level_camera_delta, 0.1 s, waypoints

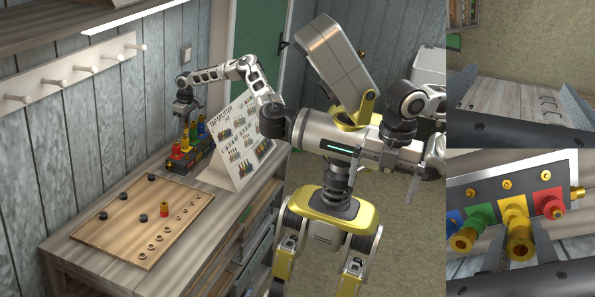R -109 887 1652, 0 100 0, -44 0 -90, 30. L 367 546 788, 0 100 0, 90 0 -44, 110. Base. Camera 1857, 3 51 86, 100 -6 0

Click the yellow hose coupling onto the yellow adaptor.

R504498514501500500486 L499500500 B500500500
